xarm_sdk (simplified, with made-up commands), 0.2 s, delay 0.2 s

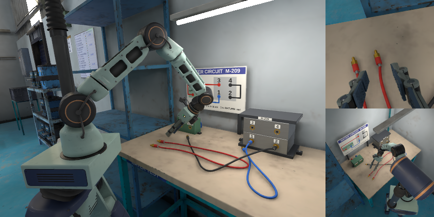R 306 392 81, -60 34 -72, 49 87 0, 46. Camera 382 -559 426, -12 97 -22, 99 11 -6
arm.set_servo_cartesian([306.3, 392.0, 81.1, 179.7, -43.7, 150.6])
arm.set_gripper_position(285)

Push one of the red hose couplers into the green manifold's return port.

arm.set_servo_cartesian([297.7, 396.8, 75.6, 179.7, -43.7, 151.1])
arm.set_gripper_position(211)
